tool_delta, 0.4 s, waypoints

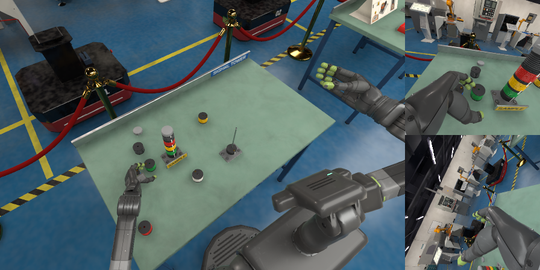R 337 407 471, -93 -7 35, 32 26 91, 96, tips 15 -12 123, 21 106 124, 4 106 125, -13 107 122, -28 104 102. L -227 891 409, 45 69 56, 78 0 -62, 63, tips 15 -7 124, 24 -86 126, 6 -86 125, -10 -41 66, -21 -39 60. Base. Camera 970, 1 83 56, 100 -1 0

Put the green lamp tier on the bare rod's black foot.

R500500501 L505455505466491536501t500500500i500499500m500500500r500500500l500500500 B500500500
